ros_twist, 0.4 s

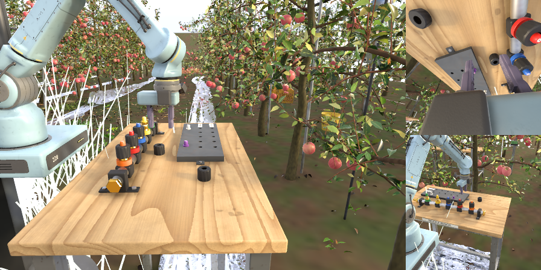R 554 -122 975, 0 0 -100, -99 13 0, 43. Camera 638 -800 1155, 1 95 -30, 100 -1 0

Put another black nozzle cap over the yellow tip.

twist: {linear: {x: 0.108, y: -0.071, z: -0.024}, angular: {x: -0.01, y: -0.01, z: 1.62}}
gripper: {position: 0.043}
